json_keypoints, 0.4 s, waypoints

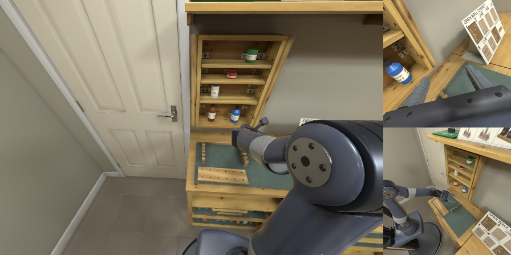R 573 -27 1123, 77 -49 -42, -54 -84 0, 79. Base. Camera 22 176 1563, 73 20 -65, 26 -97 0
{"arm": {"points": [481.4, 32.3, 1173.1, 600.0, 15.3, 1123.0, 546.5, -68.4, 1123.2]}, "base": [0.0, 0.0, 0.000]}

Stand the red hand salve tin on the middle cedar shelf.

{"done": true}
